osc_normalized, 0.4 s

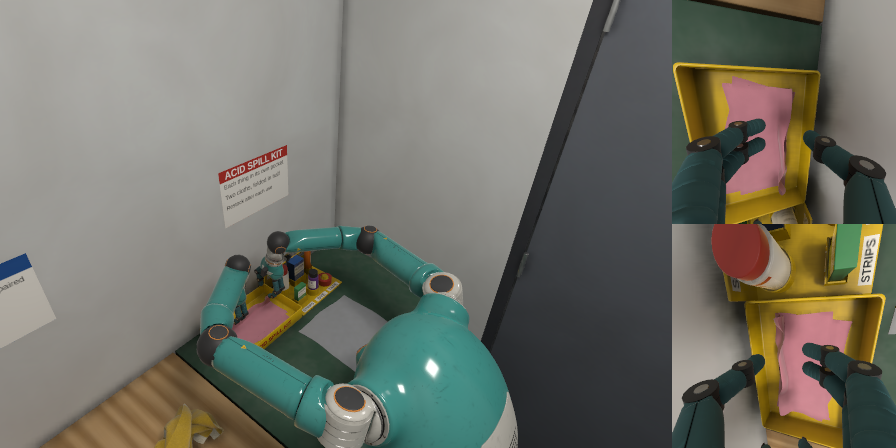R 643 -99 124, 28 1 -96, -96 0 -28, 40, tips 0 -30 146, 12 28 147, -12 28 147. L 651 61 122, 29 0 -96, 96 -3 29, 41, tips 0 30 146, 12 -28 147, -12 -28 147. Base. Camera -188 652 1117, 49 -68 -55, -80 -60 3

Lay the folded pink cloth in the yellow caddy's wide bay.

[-0.322, -0.003, 0.102, 0.006, 0.149, 0.002, -0.20, 0.000, -0.051, 0.001, 0.000, 0.053, 0.001, 0.000, 0.053, 0.001, -0.324, 0.005, 0.096, -0.001, 0.148, 0.011, -0.20, 0.000, 0.049, 0.001, 0.000, -0.049, 0.000, 0.000, -0.049, 0.003, 0.000, 0.000, 0.000]
